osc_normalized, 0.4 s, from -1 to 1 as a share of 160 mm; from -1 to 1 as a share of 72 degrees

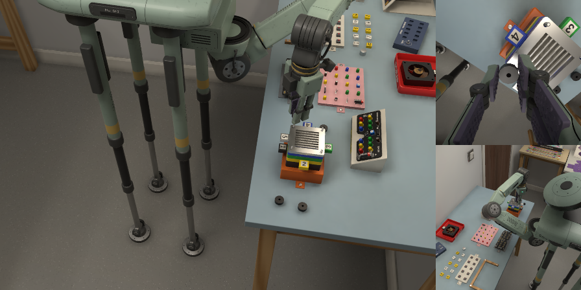R 451 -225 163, 0 1 -100, 65 -76 -1, 22. Base. Camera 443 -1081 1025, -15 63 -77, 97 22 0

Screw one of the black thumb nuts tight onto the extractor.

[-0.007, -0.028, -0.061, -0.002, 0.005, 0.058, 0.73, 0.000, 0.000, 0.000]
